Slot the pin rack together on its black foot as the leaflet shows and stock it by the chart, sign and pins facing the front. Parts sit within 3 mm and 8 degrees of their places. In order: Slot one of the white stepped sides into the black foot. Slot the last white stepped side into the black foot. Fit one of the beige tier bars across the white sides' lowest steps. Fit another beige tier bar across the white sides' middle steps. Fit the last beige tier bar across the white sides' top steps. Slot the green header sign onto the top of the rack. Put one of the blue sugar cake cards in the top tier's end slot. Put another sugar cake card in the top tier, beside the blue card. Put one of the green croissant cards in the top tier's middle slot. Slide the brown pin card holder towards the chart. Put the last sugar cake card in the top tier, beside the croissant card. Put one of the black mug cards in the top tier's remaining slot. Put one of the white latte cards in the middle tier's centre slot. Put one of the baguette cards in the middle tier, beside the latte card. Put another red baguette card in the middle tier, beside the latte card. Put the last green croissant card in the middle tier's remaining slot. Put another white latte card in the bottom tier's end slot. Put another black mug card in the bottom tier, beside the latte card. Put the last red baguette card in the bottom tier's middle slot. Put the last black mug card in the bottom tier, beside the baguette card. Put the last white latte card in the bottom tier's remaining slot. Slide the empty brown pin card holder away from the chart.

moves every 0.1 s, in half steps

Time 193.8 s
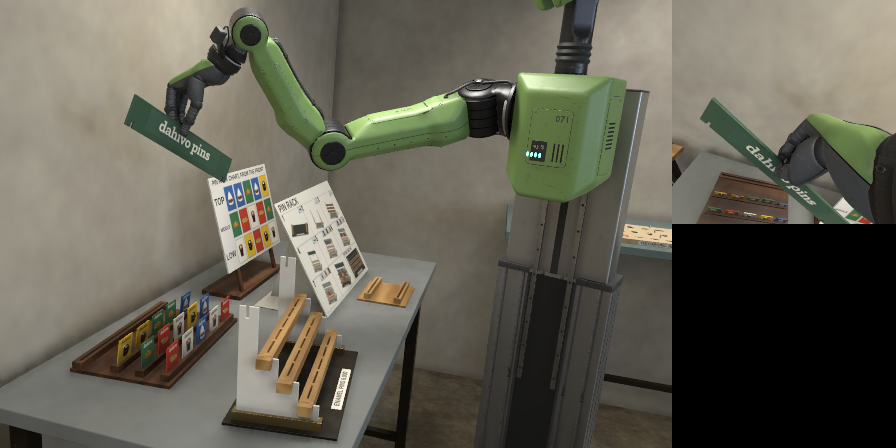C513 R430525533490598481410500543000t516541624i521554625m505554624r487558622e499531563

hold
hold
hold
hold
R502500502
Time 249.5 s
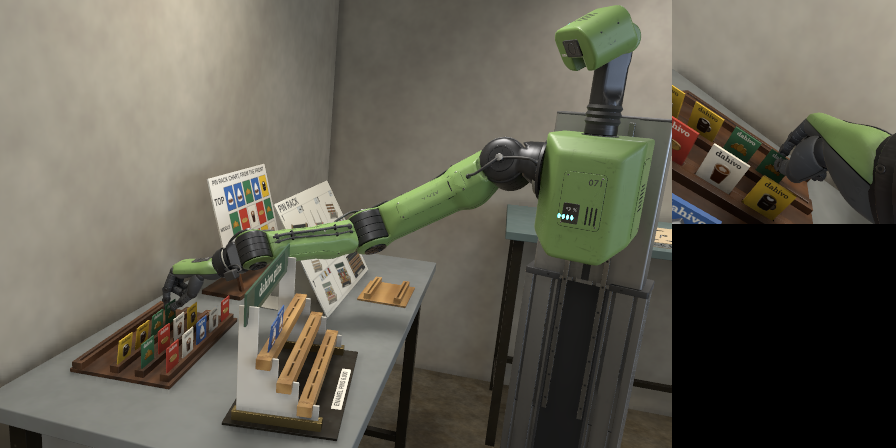C513 R422623555464593507409463519000t521548622i522561627m505534576r491533567e526582584

Rt500507496i499495498
Rt500506495i498496498
hold
hold
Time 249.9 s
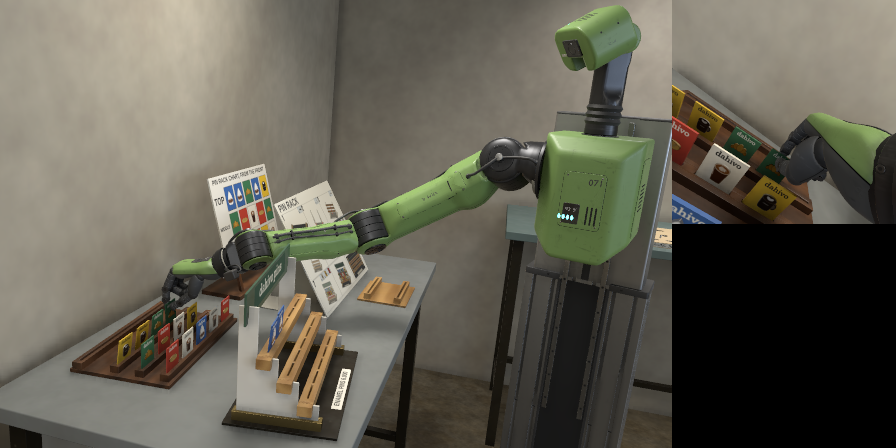C513 R421623555464593507409463519000t520549620i520561626m505534576r491533567e526582584

R500490500
R500482500502500502500
R500474500502502502500
R502466498502502502500
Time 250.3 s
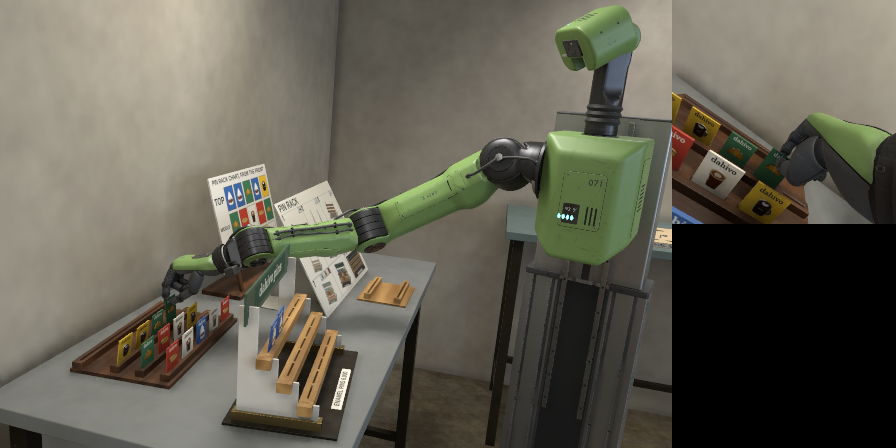C513 R421619555463593508410462520000t520550619i520561626m505534576r491533567e525581585

R505442493503504505500
R512420490505506505500
R518408488505508505500
R526412488506510503500
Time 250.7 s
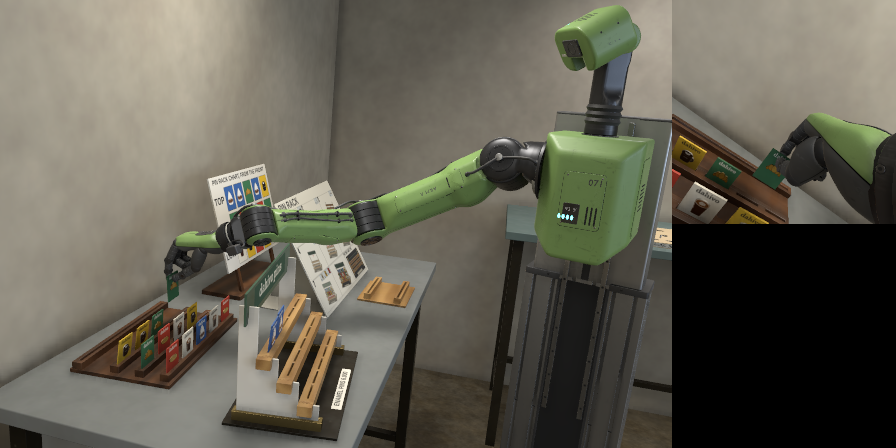C513 R424604553460591513412458522000t520550619i520561626m505534576r491533567e524577587

R537420485502512500500
R545430480496516499500
R556446476490518499500
R564462475486520498500
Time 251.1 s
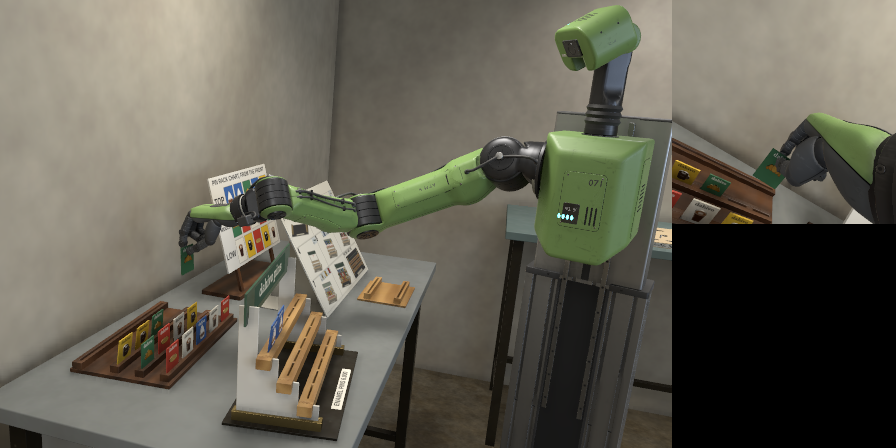C513 R433589549462591515415459533000t520550619i520561626m505534576r491533567e522574587

R569476474482522495500
R570484474480524495500
R564490479482522495500
R553494485486518496500
